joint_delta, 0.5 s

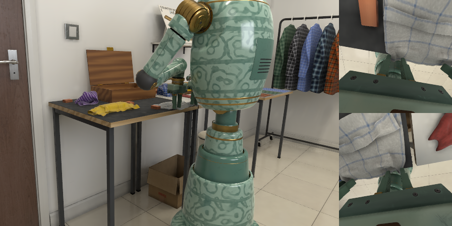R joints 23 37 -58 128 75 -118 -71, 282 -129 821, 3 11 -99, -3 -99 -11, 26. L joints 36 20 -74 118 80 -127 -54, 279 33 821, 3 -4 -100, -3 -100 4, 26. Torso joints 359. Base. Camera -597 1108 1094, 64 -74 -22, -75 -66 4

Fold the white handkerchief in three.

R513497497523543438563500 L511494497520541447567499 B500500500
